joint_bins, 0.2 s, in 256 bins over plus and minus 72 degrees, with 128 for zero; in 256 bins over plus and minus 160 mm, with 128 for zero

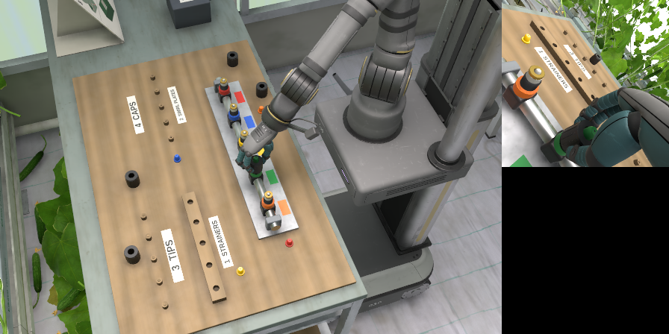R joints 129 16 142 143 -40 16 36, 393 78 92, 0 0 -100, 98 19 0, 21, tips 11 22 104, 20 56 105, 5 56 105. Torso joints 511. Base. Camera 625 767 1135, -17 -54 -82, -95 30 0

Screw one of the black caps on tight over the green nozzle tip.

124 125 135 127 100 144 185 21 128 128 128 128 128 128 128 128 128 128 128 128 128
